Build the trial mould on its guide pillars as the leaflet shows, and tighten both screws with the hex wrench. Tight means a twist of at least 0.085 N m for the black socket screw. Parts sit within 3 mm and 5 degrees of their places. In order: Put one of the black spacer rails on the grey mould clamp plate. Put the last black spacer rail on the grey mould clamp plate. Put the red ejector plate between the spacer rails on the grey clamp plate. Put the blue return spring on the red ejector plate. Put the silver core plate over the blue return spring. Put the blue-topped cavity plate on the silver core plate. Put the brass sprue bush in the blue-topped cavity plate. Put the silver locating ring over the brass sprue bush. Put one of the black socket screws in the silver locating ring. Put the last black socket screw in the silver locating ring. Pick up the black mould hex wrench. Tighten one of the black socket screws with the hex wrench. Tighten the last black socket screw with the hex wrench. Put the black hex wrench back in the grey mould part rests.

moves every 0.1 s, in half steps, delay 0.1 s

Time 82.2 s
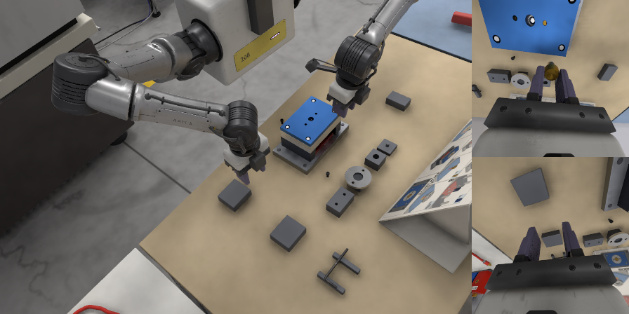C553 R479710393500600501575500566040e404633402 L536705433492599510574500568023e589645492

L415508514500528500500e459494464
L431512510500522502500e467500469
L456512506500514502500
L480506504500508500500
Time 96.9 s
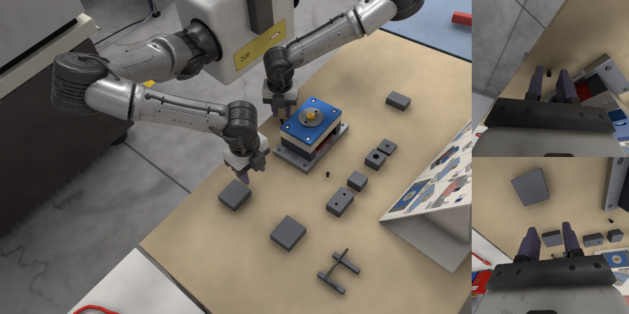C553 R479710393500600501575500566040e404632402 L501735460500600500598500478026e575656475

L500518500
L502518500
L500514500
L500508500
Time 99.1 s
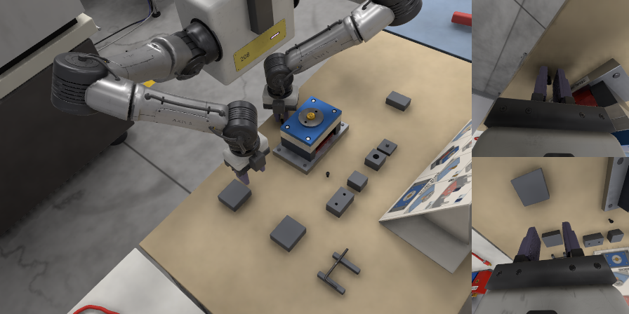C553 R479710393500600501575500566040e404632402 L501739460500600500597500478011e574658474

L500500500500500500497
hold
hold
hold
L500488500
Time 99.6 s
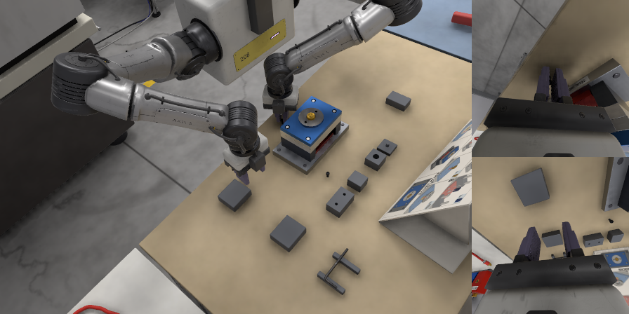C553 R479710393500600501575500566040e404632402 L501739460500600500597500478009e574658474

L500474500500500500496
L500452500
L502432498
L513418493500506500509
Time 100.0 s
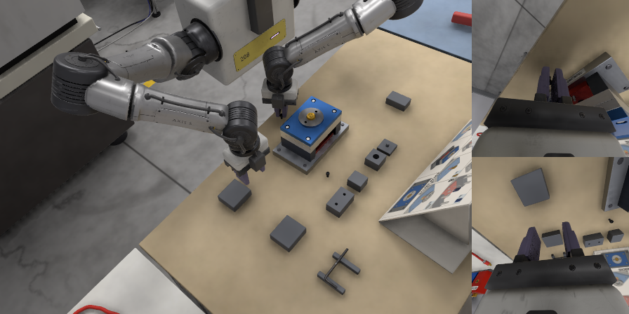C553 R479710393500600501575500566040e404632402 L501729460500600499597500478008e575652476

L528412481500516500500
L553414465502532500500
L572424451502546500500
L583448444500550500500e552504543
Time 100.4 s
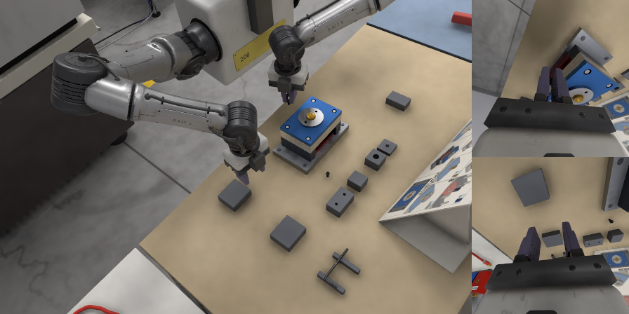C553 R479710393500600501575500566040e404632402 L512711453500600500590500457009e584647486

L581472446500548500500e543514534
L561494460500538500500
L538504476500524498500
L517506488498512498500
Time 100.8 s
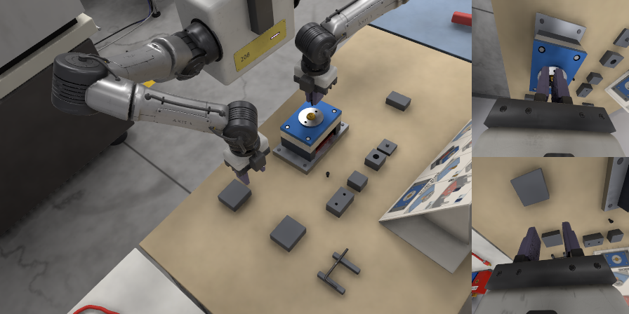C553 R479710393500600501575500566040e404633402 L524708445499600500576501435009e591650491

hold
hold
L500502500
hold
hold
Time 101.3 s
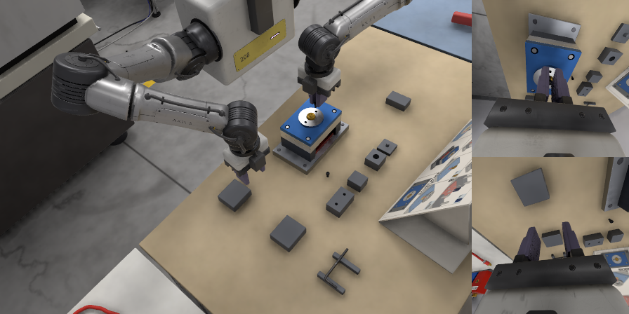C553 R479710393500600501575500566040e404632402 L526708444500600499574500432009e592651491

hold
L500504500
L500510500
L502512498502500502500
L502510498
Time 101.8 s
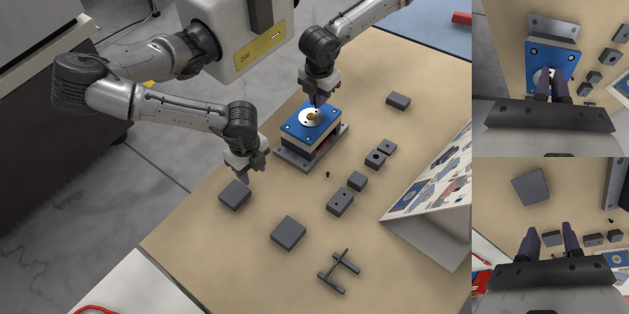C553 R479710393500600501575500566040e404632402 L526710444500600500574500432009e592652491

L502510500
L500512500
L500512500
L500512500
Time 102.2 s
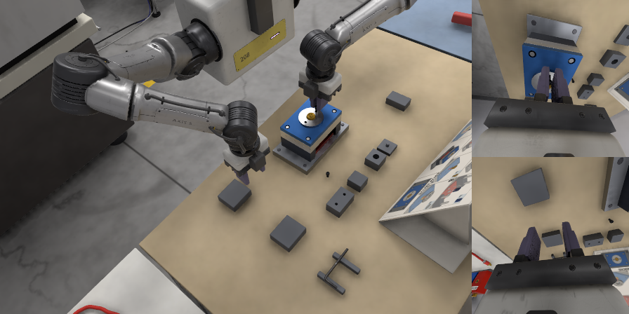C553 R479710393500600501575500566040e404632402 L526712444499600500574501432009e592653490

L500510500
L500508500
L500506500
hold
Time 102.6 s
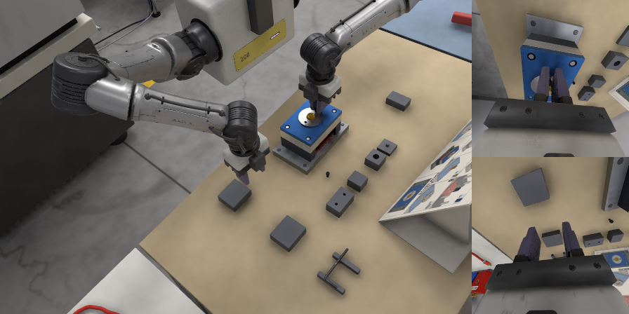C553 R479710393500600501575500566040e404632402 L526714444499600500574501432009e592655490

hold
L500500500
hold
hold
hold
L500500500500500500514
L500500500500500500509
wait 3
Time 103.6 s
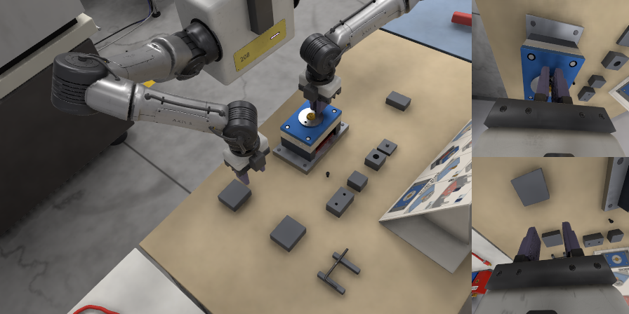C553 R479710393500600501575500566040e404632402 L526714444499600500574501432009e592655490

hold
hold
L500494500
L500488498500500500508
L499478492
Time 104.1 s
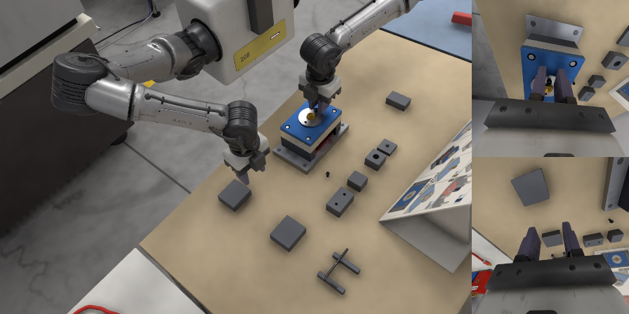C553 R479710393500600501575500566040e404632402 L526714444499600500574501432018e592654490

L500472480
L500480452
L499492424
L497504400
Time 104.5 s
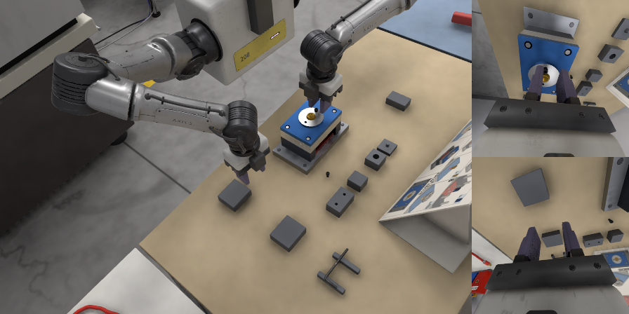C553 R479710393500600501575500566040e404632402 L526709439499600500574501432026e590653488

L498516388e445522445
L498538388
L497558398
L497572424
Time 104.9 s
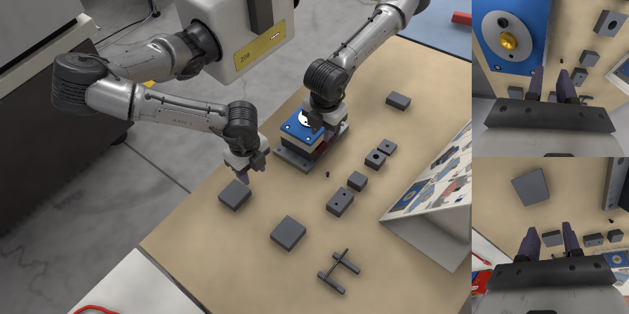C553 R479710393500600500575500566040e404633402 L526712416499600501574501432026e579658477

L500576452498500498500
L502566478
L501548494e493522491
L500526498
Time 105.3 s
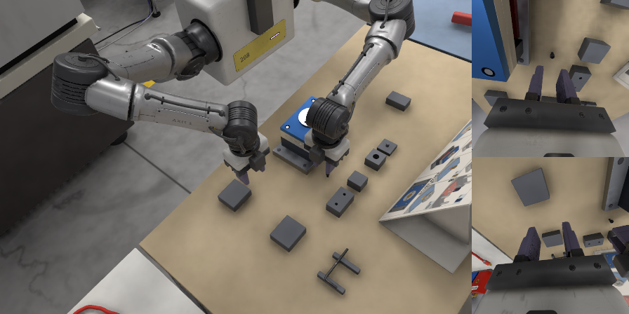C553 R479710393500600500575500566040e404632402 L526728404500600501574501432026e572670470

hold
L500502500
hold
hold
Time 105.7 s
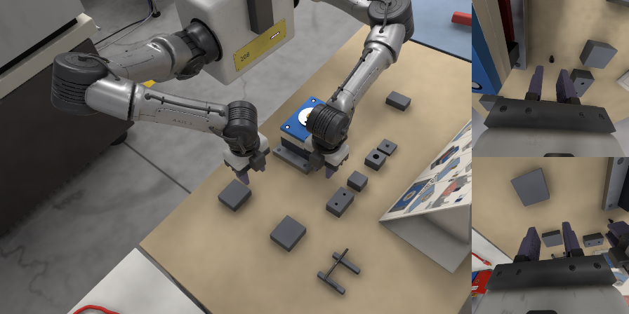C553 R479710393500600501575500566040e404632402 L526731404500600500574500432026e572671470

hold
L500508498
L500516498
L500524500
